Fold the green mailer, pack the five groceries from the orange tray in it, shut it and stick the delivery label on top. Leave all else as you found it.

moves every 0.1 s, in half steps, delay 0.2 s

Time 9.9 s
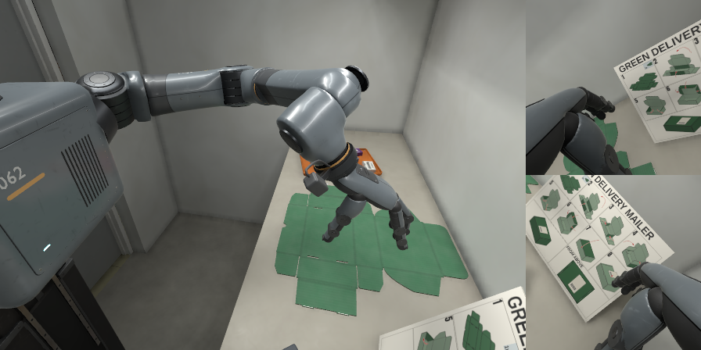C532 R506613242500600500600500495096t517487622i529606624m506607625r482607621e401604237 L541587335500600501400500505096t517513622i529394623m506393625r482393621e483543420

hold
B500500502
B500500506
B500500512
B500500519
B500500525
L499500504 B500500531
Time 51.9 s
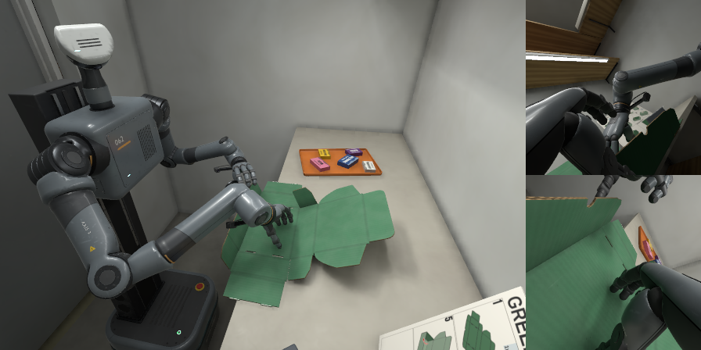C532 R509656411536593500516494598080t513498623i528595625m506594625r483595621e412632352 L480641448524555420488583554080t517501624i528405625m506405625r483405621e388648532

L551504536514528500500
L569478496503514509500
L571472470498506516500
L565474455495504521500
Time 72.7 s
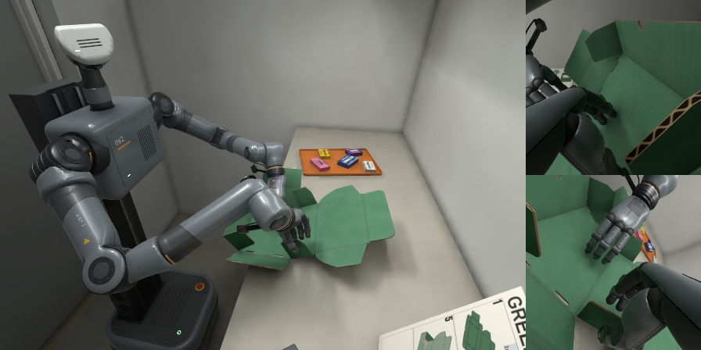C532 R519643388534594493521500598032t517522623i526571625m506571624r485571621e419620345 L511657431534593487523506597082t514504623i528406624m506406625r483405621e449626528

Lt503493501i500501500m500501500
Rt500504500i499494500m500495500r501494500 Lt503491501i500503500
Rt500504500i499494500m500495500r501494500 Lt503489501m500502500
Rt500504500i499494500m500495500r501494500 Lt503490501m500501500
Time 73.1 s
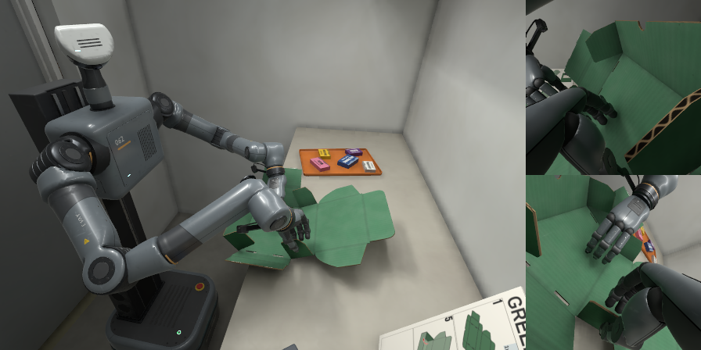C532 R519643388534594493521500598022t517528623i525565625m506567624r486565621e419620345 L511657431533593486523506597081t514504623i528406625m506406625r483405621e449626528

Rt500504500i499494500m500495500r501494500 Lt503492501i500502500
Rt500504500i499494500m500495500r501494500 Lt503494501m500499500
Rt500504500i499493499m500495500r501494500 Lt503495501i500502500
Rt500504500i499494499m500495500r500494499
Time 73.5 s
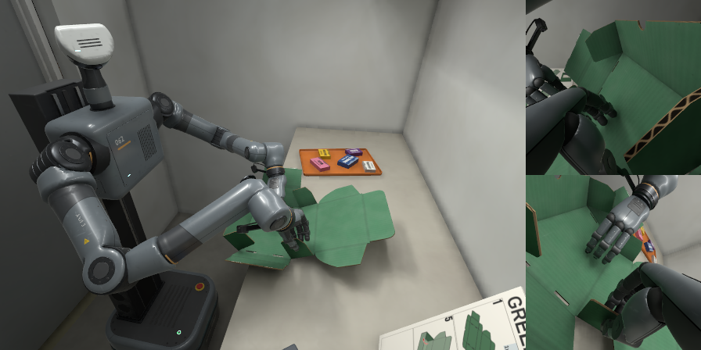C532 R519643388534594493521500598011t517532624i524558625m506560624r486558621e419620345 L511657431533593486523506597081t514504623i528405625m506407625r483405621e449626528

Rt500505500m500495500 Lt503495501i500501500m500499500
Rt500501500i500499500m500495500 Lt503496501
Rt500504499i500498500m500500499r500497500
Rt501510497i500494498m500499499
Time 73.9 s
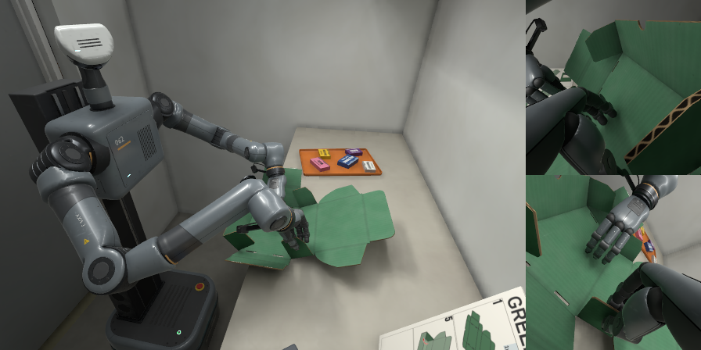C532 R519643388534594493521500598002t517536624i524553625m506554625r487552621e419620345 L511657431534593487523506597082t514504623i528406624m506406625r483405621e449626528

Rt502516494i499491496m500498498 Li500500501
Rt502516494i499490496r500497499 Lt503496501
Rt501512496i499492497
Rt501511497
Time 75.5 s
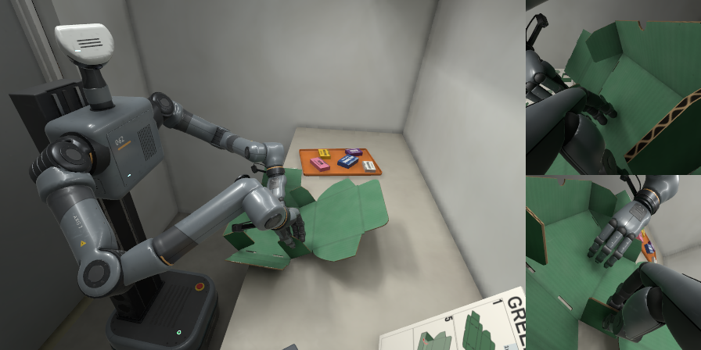C532 R516642389535594493520500598000t517537624i524552625m506553623r487550621e417620344 L511657431533593486523506597082t514504623i528406625m506406625r483405621e449626528

R473518506t503518493i499491496
R475520504r500496498
R475522504i499490496m500498500r500495498
R475526504
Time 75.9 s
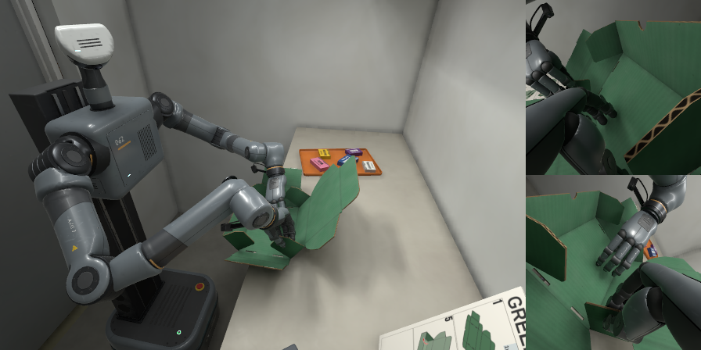C532 R509644390535594493520500598000t516537623i524551625m506552623r487551621e411623342 L511657431533593486523506597082t514504623i528406625m506406625r483405621e449626528

R477528503r500496498
R481532503
R486532502
R492522499
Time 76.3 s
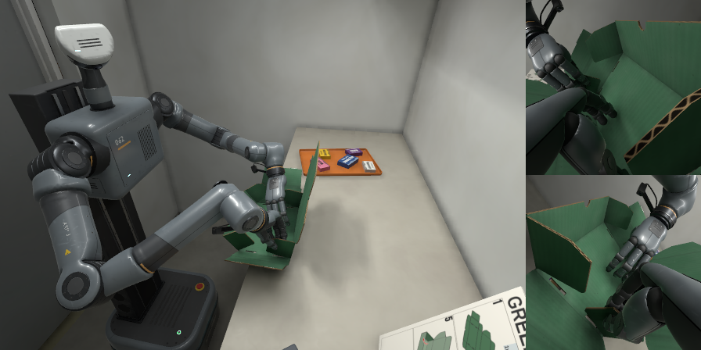C532 R503648392535593493520500598000t515537623i524552625m506552624r487551621e406625340 L511657431533593486523506597082t514504623i528406625m506406625r483405621e449626528

hold
R502512498t505516494
hold
Rt506521492i499487494m500497498 L502524502t503497501m500499500
R502510498t507529487i499482491m500494497r500495497 L497482506t503499501i500497500m500497500r500498500
R504508499t507530486i498481491r500494497 L491432507t503503501i500497501m500494500r499494500
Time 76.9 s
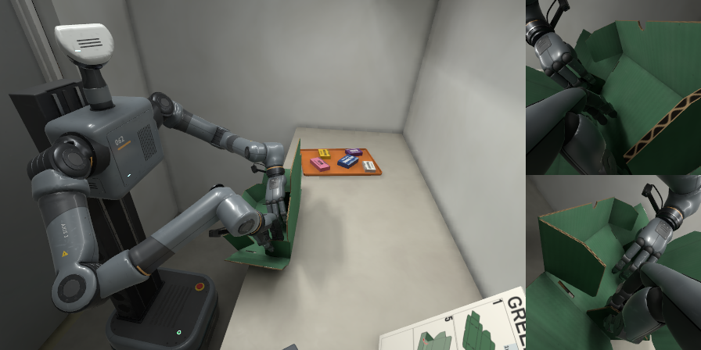C532 R501650392535593493520500598000t516537623i524552625m506552624r487551621e403626340 L511657431533593486523506597082t514504623i528406625m506406625r483405621e449626528

R503506496t507531486m500494497r500495498 L491392509500498500500t501507500i501493500m500492500r499493500
Rr500496498 L491392519501494504500r499494500
Rt507530486i498480490 L500408542501482518500
L510426568501470531500
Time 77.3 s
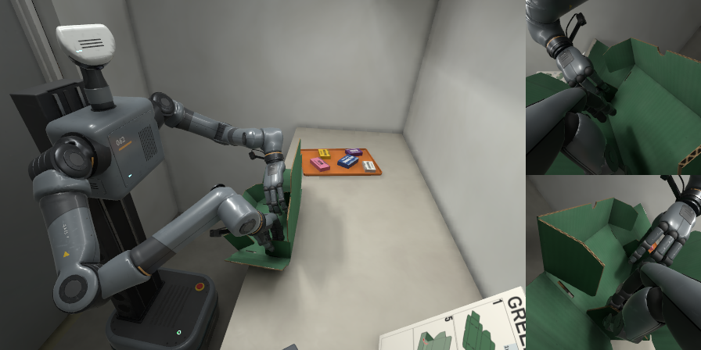C532 R502650392534594493520500598000t516538623i524552625m506552624r487551621e404626340 L509641433532594488522505597092t516508623i529399625m506399625r483399621e451622530

L517438588502462539500
L520444596504458541500
L519446600506456543500
L519450598506456543500
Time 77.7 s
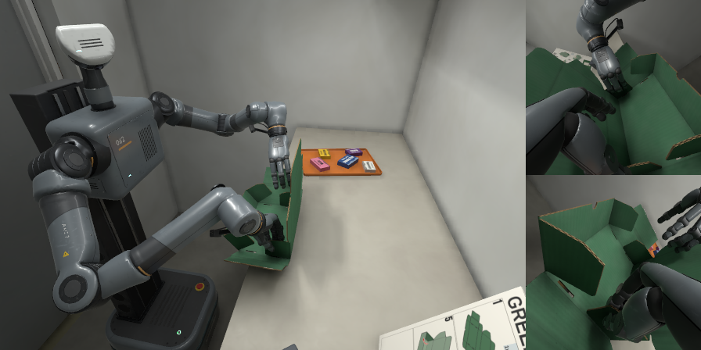C532 R502650392534594493520500598000t516538623i524552625m506552624r487551620e404626340 L510625449512599494497506600095t516509623i529398625m506397625r482397621e453614536

L517466598506456543500
L514490597506456543500
L508520596506456541500
L504542594504456541500
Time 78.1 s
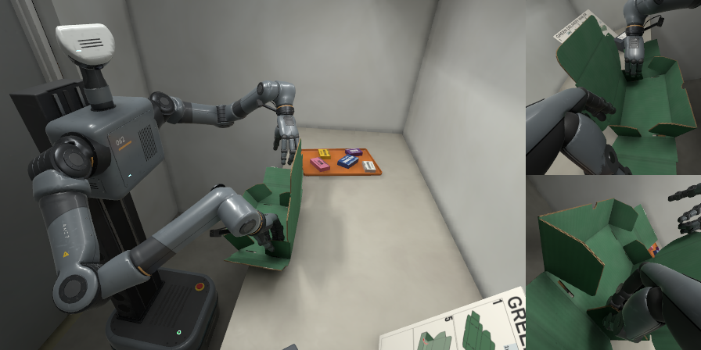C532 R502650392534594493520500598000t516538623i524552625m506552624r487551620e404626340 L513616471481598496463496593095t516509623i529398625m506397625r482397621e451606543

L500556595504454543500
L499560589504456541500
L500564567505466533500
L502570537505476523500
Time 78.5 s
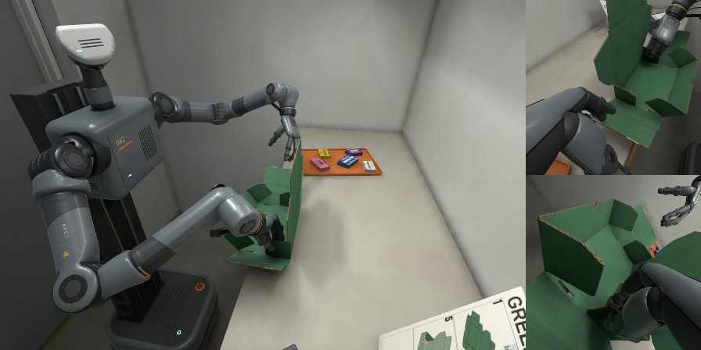C532 R502650392534594493520500598000t516538623i524552625m506552624r487551620e404626340 L512625492453588487438478575095t516509623i529398625m506397625r482397621e445605550

L506576503502488512500
L505570479501496504500
L503542480
hold
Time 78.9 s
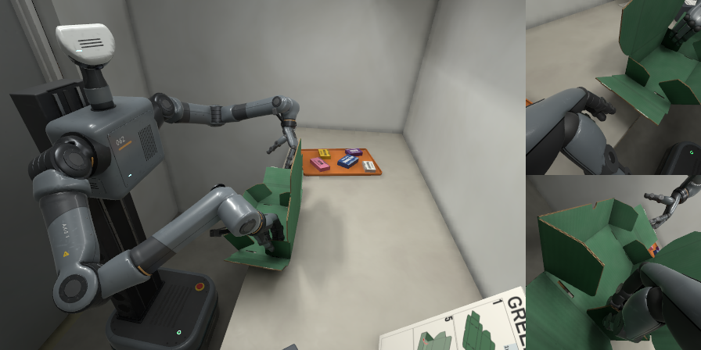C532 R502650392534594493521500598000t516538623i524552625m506552624r487551620e404626340 L512640497443580480431467565095t516509623i529398625m506397625r482397621e441609552

hold
Rt508529486i498479489r500496498
hold
hold
hold
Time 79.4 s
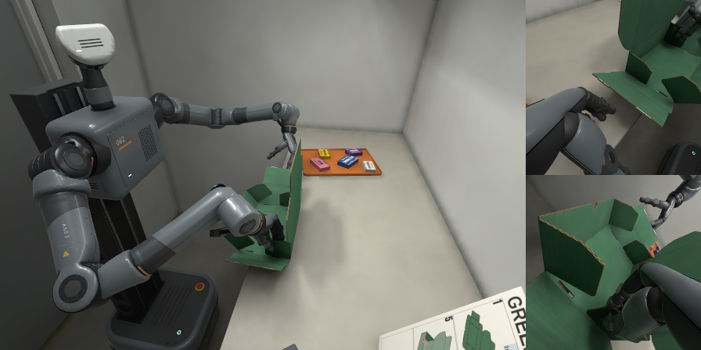C532 R502650392534594493520500598000t517538623i524552625m506552624r487551620e404626340 L512643496443580481431467564095t516509623i529398625m506397625r482397621e441611551

L498498500
hold
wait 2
L493492469496494487500
L481482440490486474500
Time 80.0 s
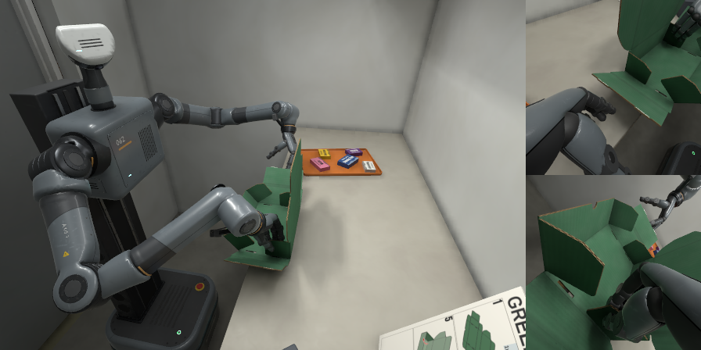C532 R502650392534594493520500598000t517538623i524552625m506552624r487551620e404626340 L512643496443580481431467564095t516509623i529398625m506397625r482397621e441611551

L468472432485478467500
L461470435483472463500
Rr500497499 L454482440483468463500e411534525
L450498444485466465500e407544514
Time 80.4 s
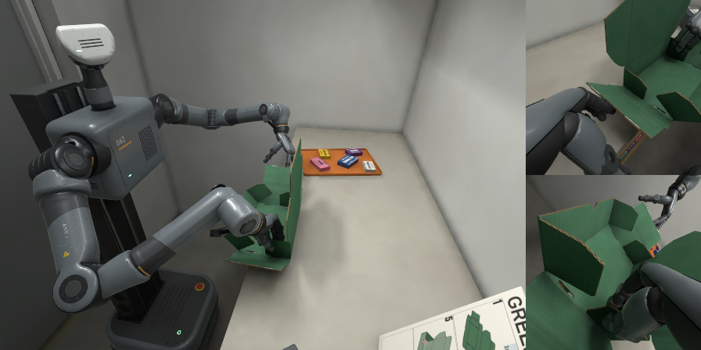C532 R502650392534594493521500598000t517538623i524552625m506552624r487551620e404626340 L509639485459587471421483559095t516509623i529398625m506397625r482397621e432614555

L443518447486464472500i500499500e405554500
R500508498 L439534450486464476500e398568480
R500514498 L438544452487464478500e390582455
R500522498 L442542455489466480500
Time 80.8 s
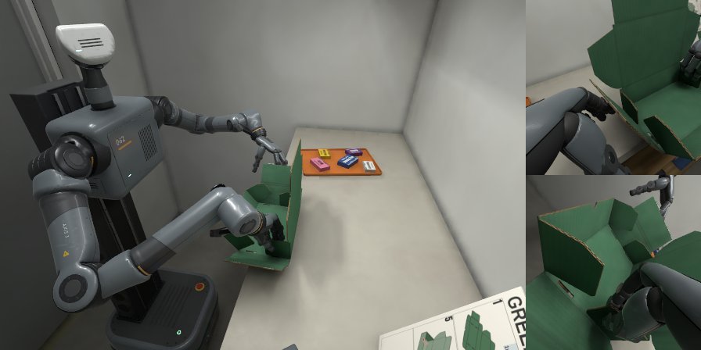C532 R502650392534594493520500598000t517538623i524552625m506552624r487551620e404626340 L499638472492589455408511537096t516509623i529397625m506397625r482397621e413623559

R500530498 L464524468492480489500
R500536498
R502540498t505531485i499482491m500493496 L503510494
R502542498
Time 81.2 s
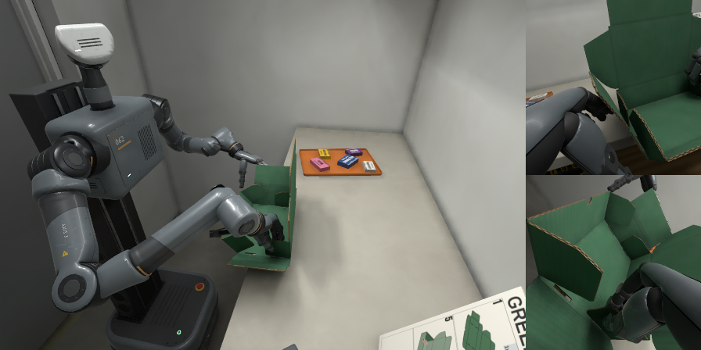C532 R502650392535593493521500598000t516538623i524551625m506552623r487551620e403626340 L487644464516584448405527514095t516509623i529398625m506397625r482397621e391638548

hold
hold
L507506495
hold
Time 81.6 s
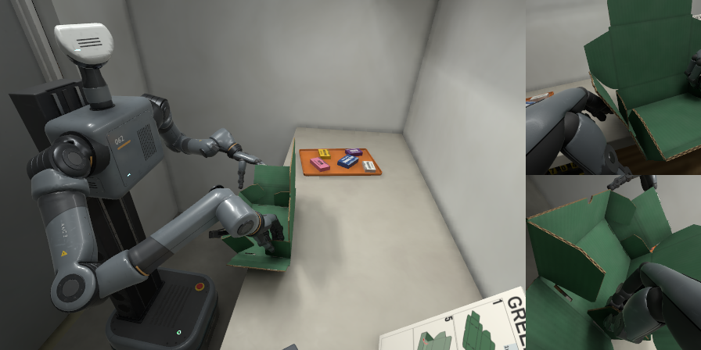C532 R502650392536593493521500598000t515538623i524551624m506551623r487551620e403627340 L487644464516583447405527513096t516509623i529397625m506397625r482397621e391638548

L503508492500498500500t500495501i500502500m500503500r500503500
L489510476495480495500t500493501i500504500m500505500r500505500
L476512460489460490500i500503500m500505500r500505500
L475508452488450484500t500496500i500502499m500505500r500505500
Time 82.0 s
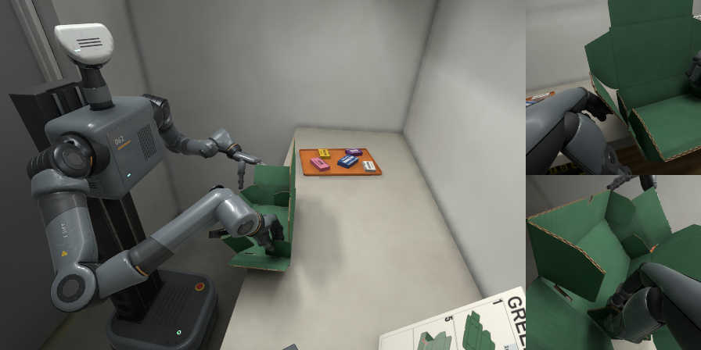C532 R502650392536593493521500598000t515538623i524551624m506551623r487551620e403627340 L487645463519583447405528510091t516507624i529399625m506398625r482398621e390638547

L487504450491450478500m500504500r500504500e398530347
L507494453494454471500e431512368
L523484455501460464500i500504500e479510414
L527484454516480472500t500497500i500502501m500501500r500504500e538518475
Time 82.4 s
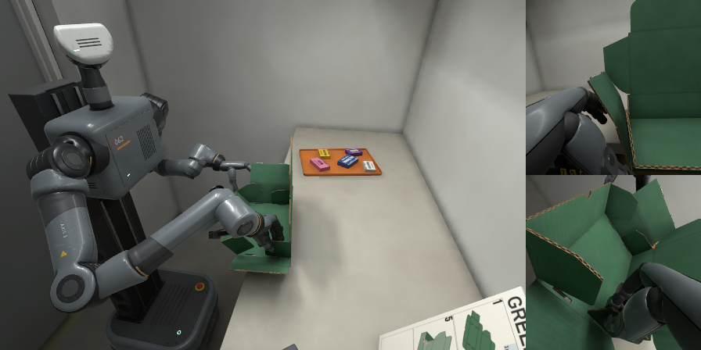C532 R502650391536593493521500598000t515537623i524550624m506551622r487551620e403627340 L483643456550573453413541472082t517501624i528401625m506404624r483404621e369648519

L525490453532502489500t501492501i500503501m500502500e582524521
L523500457546516505500t501490501i500504501m500503500e611524541
L523506457554524516500i500505501e614520523
L522510459559522527500t501495500r500502500e608516482
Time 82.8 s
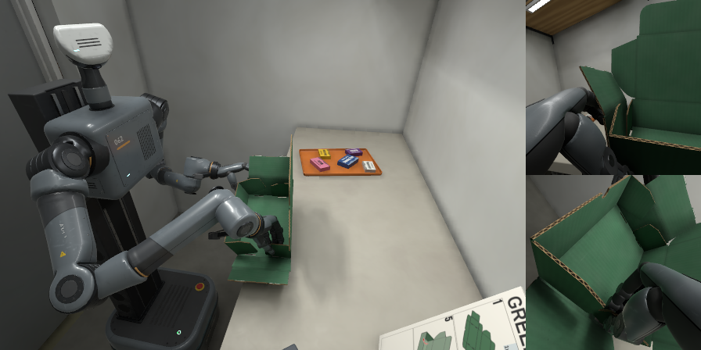C532 R502651391536593492522500598000t514535623i524549623m506549621r487549619e403627340 L487639448566569469425559470079t516500624i528402625m506406624r483408621e373652511

L521522455559518535500t500499500e621510464
R501540508 L520532448558522543500t500508499i499510501m500497500r500496500e634500468
R501542506 L520540446558528547500i499514502e633490466
R497544508i499485493m500500501 L517546444553540553500i498521504e614484457
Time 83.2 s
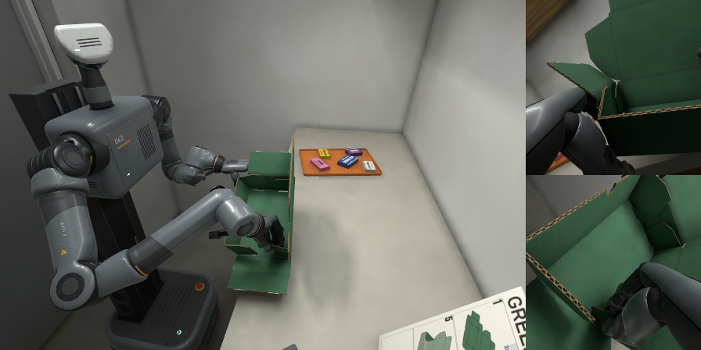C532 R502650391536593493522499598000t515532624i524548623m506546620r487548619e403627340 L489637446552585490415552498078t517494624i529392622m506408625r484410621e395655512

R511506494502500500500 L509500495495496495500i497527506e484502502 B500500500
R509496495 Li498523504
R502498500 L497492506i499510501
Rt506534485i499482491m500498499 Li500502500
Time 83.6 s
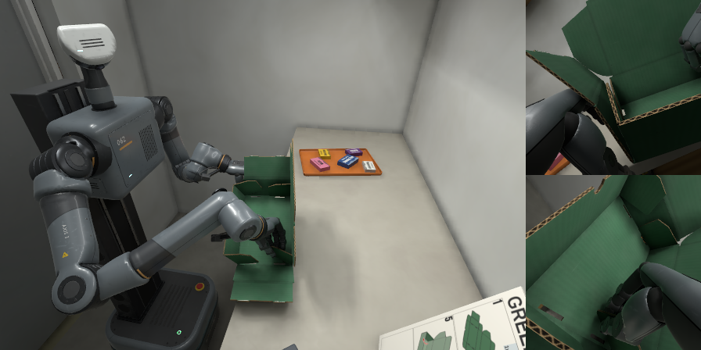C532 R504651389536593494522498597000t516533624i524549624m506546621r487548619e402627340 L491638445547588494412548502076t517501624i527412625m506405625r483405621e406654511

Li500497500
R502502502 Li501493500
Li501491500
R500500502 Li501490500
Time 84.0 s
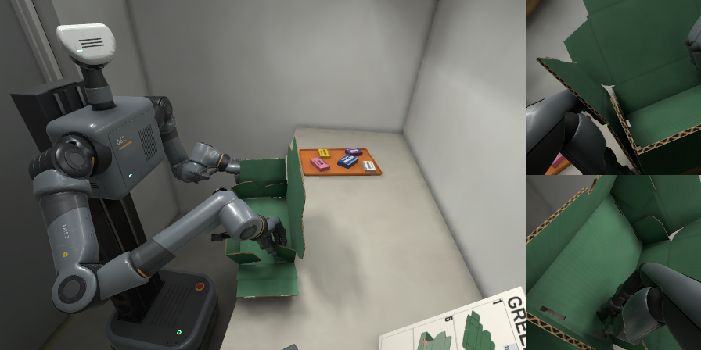C532 R504651390536593494522498597000t516533624i524549624m506546621r487548619e403627340 L491638445546588495412547504073t517501623i527417625m506405625r483405621e404654511

R500500502 Li501490499
R500500500 L500508498498502502500t500503500i501488499m500497500r500497500
L499522504492502501500t500508499i501486498m500492500r499492500
L500532510488500500500i501488498
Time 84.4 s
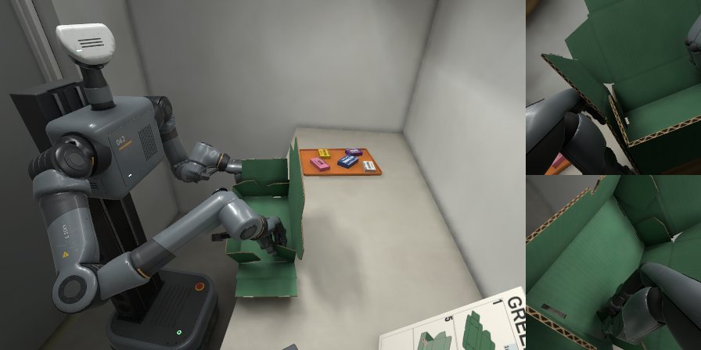C532 R504651390536593494522498598000t516533624i524549624m506546621r487548619e403627340 L491638445546589495412546504078t517501623i528408625m506405625r483405621e404654511

L500536514486500500500t500505500i501491498
L500536516486502498500i501492497
L500536516486502498500i500496498
L500532516486500500500i500498499
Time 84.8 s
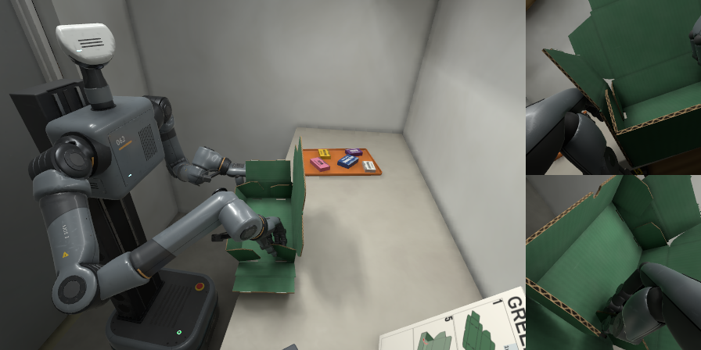C532 R504651390536593494522498598000t516533624i524548624m506546621r487548619e403626340 L491644447546588487411546500096t517509623i529395624m506397625r482397621e398654516

L501526520488500500500i500501500
L500516528490500500500i500505502e477488533
Rt508533485m500496497 L499502536492500499500i499506502
L498492542i500503502
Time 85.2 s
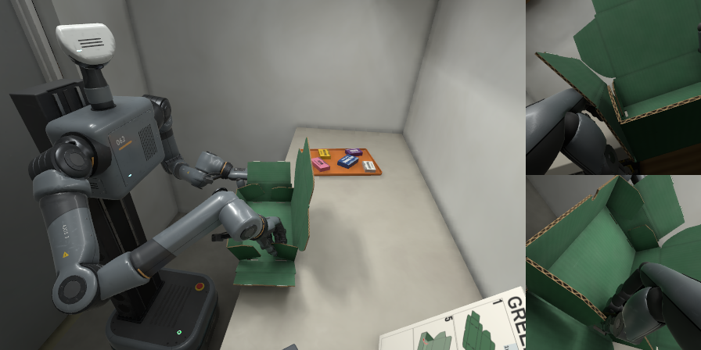C532 R504651390536593494522498598000t515534624i524547623m506548622r487548619e403626340 L491650451546586478412546495096t517509623i529394623m506397625r482397621e391652522

L499488544498500500500
L501490536496500499500i500499500
L499496518
hold
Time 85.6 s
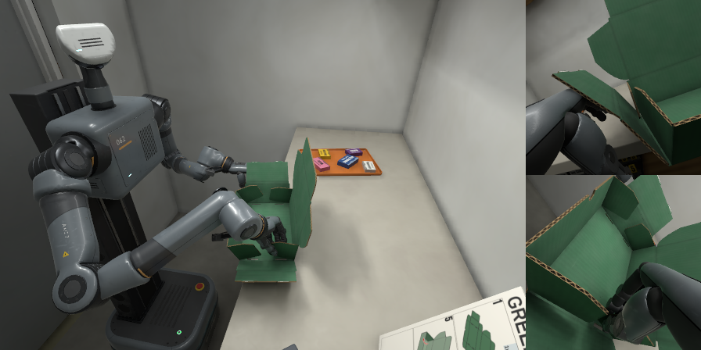C532 R504651390536593493522499598000t515534624i523547623m506548622r487549619e403626340 L491649460546585474412547494096t517509623i529398625m506397625r482397621e386649529

Rt509533485m500494496r500498499 L500500500
hold
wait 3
L498500502
hold
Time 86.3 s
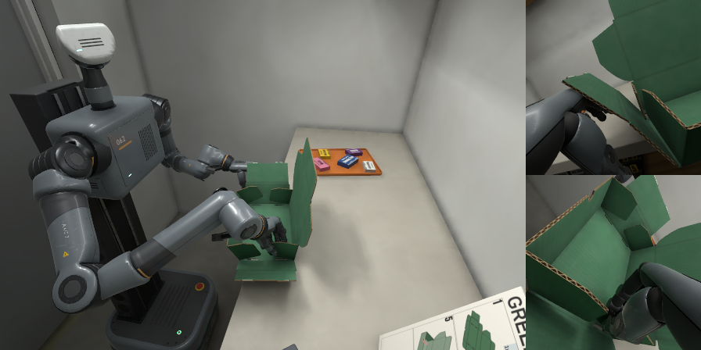C532 R504651390536593493522499598000t515534624i523547623m506548621r487549619e403626340 L491648461547584474412547493096t517509623i529397625m506397625r482397621e385648531

hold
hold
L502500498
R506502499t510533485i499484491 L506500499 B498500500
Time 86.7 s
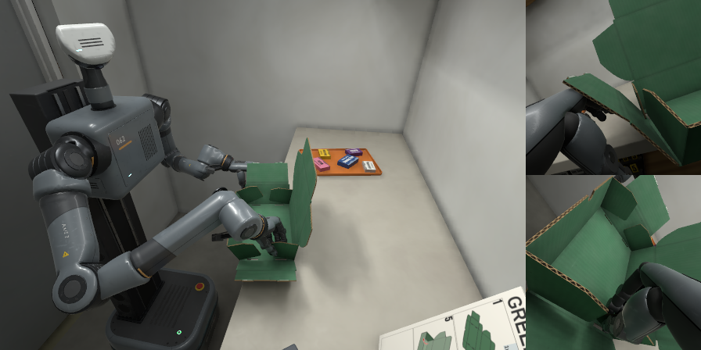C532 R504651390536593493522499598000t515534624i523547623m506548621r487549619e403626340 L491648462547584474412547493096t517509623i529397625m506397625r482397621e384648531

R512502498 L510500498 B495500500
R517500496 L515500496 B491500500
R519500497 L519500497 B489500500
R521500495 L523498495 B488500500
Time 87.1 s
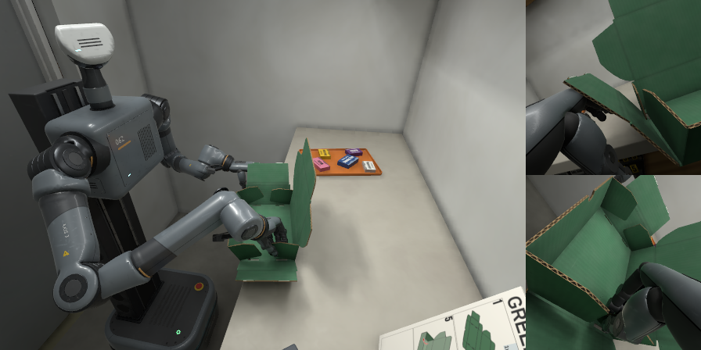C532 R504651390536593493522499598000t516534624i523547623m506548621r487549619e403626341 L491649461547585474412547494096t517509623i529397625m506397625r482397621e385649531

R525500496 L527498496 B487500500
R529500496 L529500494 B486500500
R527500496 L525500496 B486500500
R525500496 L523500495 B487500500
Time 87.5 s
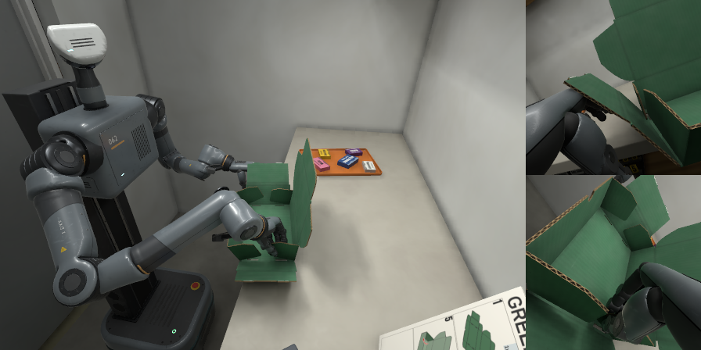C532 R504651390536593493522499598000t516534624i523547623m506548621r487549619e402625343 L491648462547584474412547493096t517509623i529397625m506397625r482397621e385650530

R521500495 L521500495 B489500500
R517500494 L519500497e522500501 B491500500
R512500498 L512498498 B493500500
R506500499t511533485m500493496 L506500499
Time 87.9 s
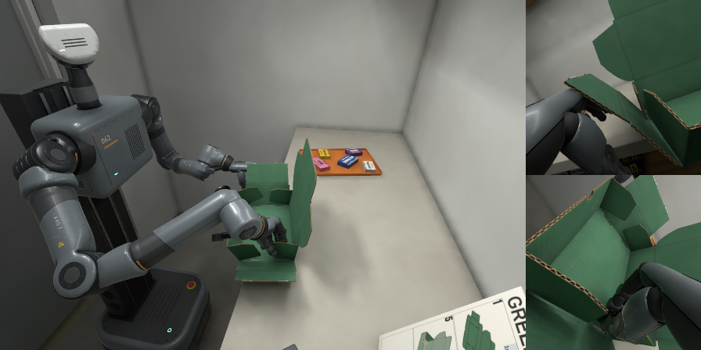C532 R504651390536593493522499598000t516534624i523547623m506548621r487549619e401624346 L491648462547584474412547494096t517509623i529397625m506397625r482397621e384651529

hold
hold
hold
R500502500
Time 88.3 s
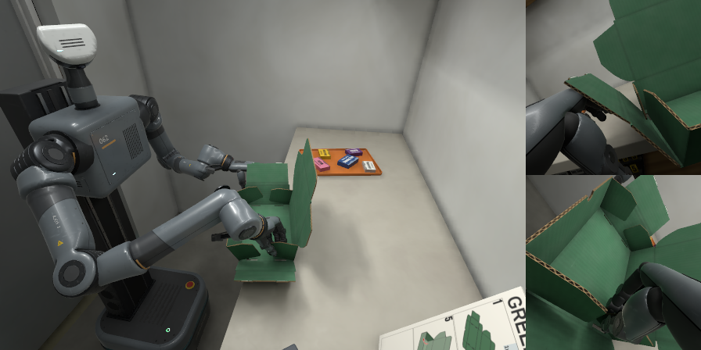C532 R504651390536593493521499598000t516534624i523547623m506548621r487549619e401623347 L491648462547584474412547493096t517509623i529397625m506397625r482397621e385650530

hold
hold
R500500500 L498498500
L487492494494502501500
L475486490489506504500
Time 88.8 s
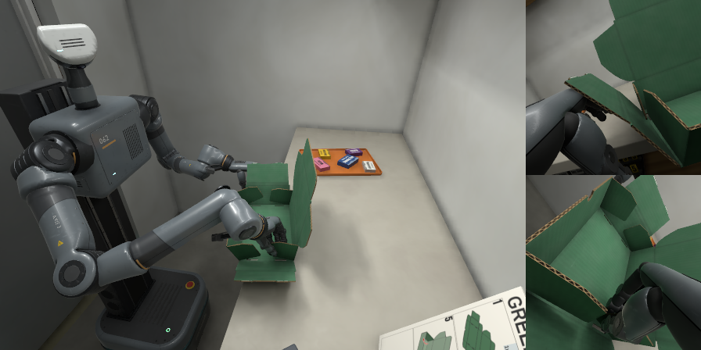C532 R504651390536593493522499598000t516534624i523547623m506548621r487549619e401623347 L491648462547584474412547493096t517509623i529397625m506397625r482397621e385650530

L470482487487506504500
L470482487487506504500
L472482488487506504500
L472482488487506506500
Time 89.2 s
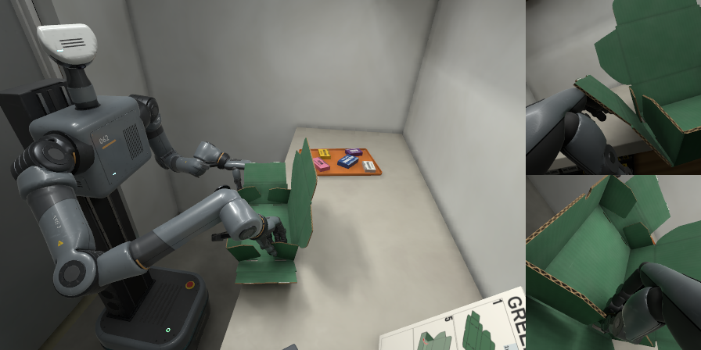C532 R504651390536593493522499598000t516534624i523547623m506548621r487549619e401623347 L486645459544583465411544493096t517509623i529397625m506397625r482397621e382650530

L470482487487508506500
L471484490489506504500
L483490493494504501500
hold
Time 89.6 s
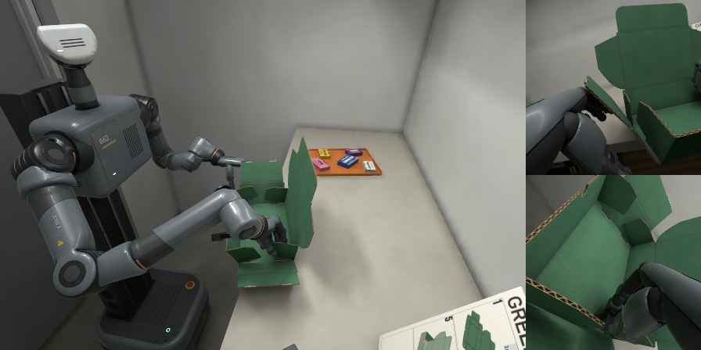C532 R504651390536593493522499598000t517534624i523547623m506548621r487549619e401623347 L479641456538581455408540494096t517509623i529397625m506397625r482397621e378650531

hold
hold
L506504499499502504500
L512508500499504506500
L516510500499504508500
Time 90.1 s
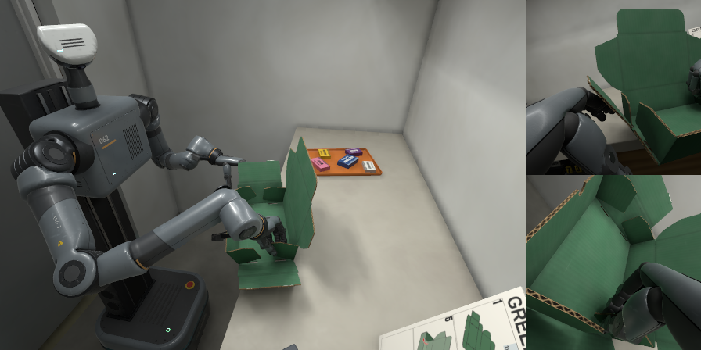C532 R504651390536593493522499598000t517534624i523547623m506548621r487549619e401623347 L477640456538580453408539494096t517509623i529397625m506397625r482397621e377650532

L518512501498504510500
L520514501498506512500
L522512499498508512500
L520514499500508512500
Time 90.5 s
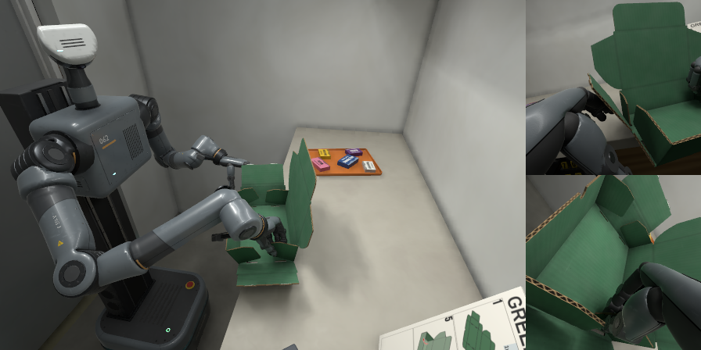C532 R504651390536593493522499598000t517534624i523547623m506548621r487549619e401623347 L480643455531582452406533496096t517509623i529397625m506397625r482397621e381649533

Rt510532486i499482490m500492495 L520512499500508510500e536490514
L521508497500508510500
L519506497502506510500
L515500496505506509500
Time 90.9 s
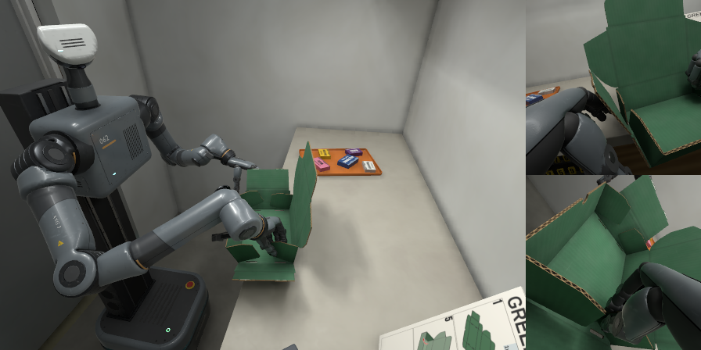C532 R504651390536593493522499598000t517534624i524548623m506548621r487548619e401623347 L485646455521584450403525502096t517509623i529397625m506397625r482397621e389648535

L513496496505504507500
hold
hold
hold
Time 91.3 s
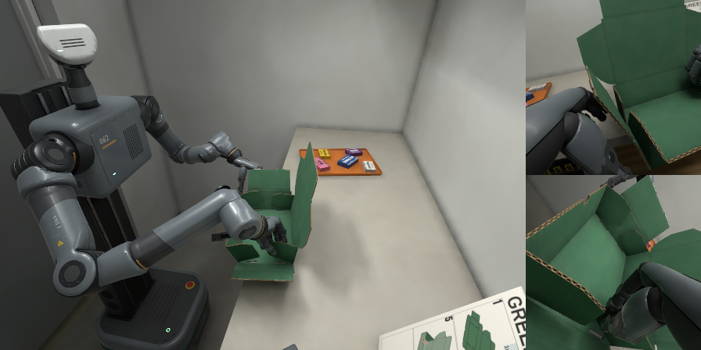C532 R504651390536593493522499598000t517534624i524548623m506548621r487548619e401623347 L488646455513586451402518506096t517509623i529398625m506397625r482397621e397646536

L497502495509496495500t500504499i500496498m500496500r500496500
R500502500 L495504491515490492500i501495498
R500510500 L496502489517488493500i501495498
R500520500 L495502491520488491500
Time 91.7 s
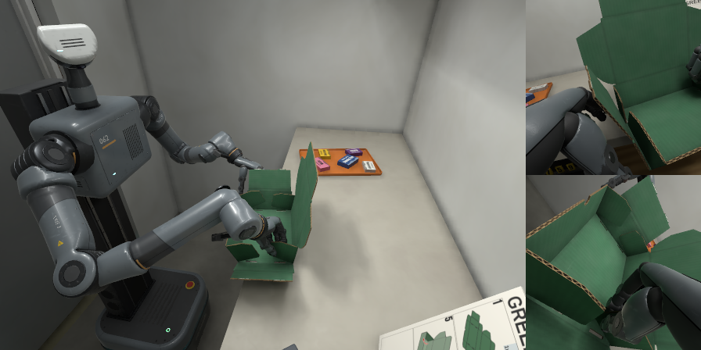C532 R504651390536593493522499598000t517534624i524548623m506548621r487548619e401623347 L488646454514588454402519506096t517510623i529397624m506396625r482396621e397646535

R500528500 L495504491520486491500i500500499
R500530500 L495504491517488493500i500502500
R502526498t508531487r500501501 L499502494509494495500i500504501
R502528498 L501502496502498498500i499507503
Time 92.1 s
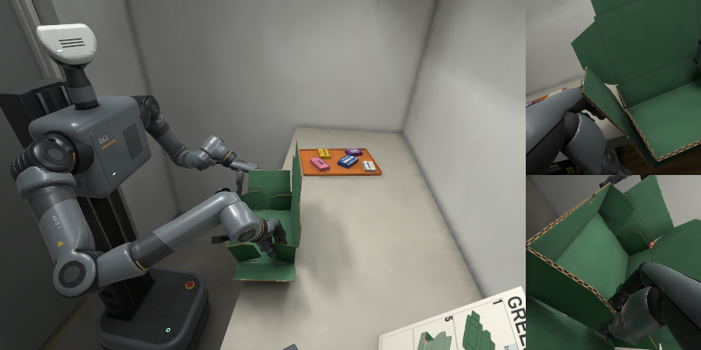C532 R504653390536593493522499598000t517534624i524548623m506547620r487548619e400624347 L487647453524592468403525499096t517513622i529393623m506393625r482393621e399648530

L498502498502500498500i499508503
Rt504535484i499485493m500499501r500499500 L493502495i499508503
L491502495500500498500i500504501
L493502495500500498500
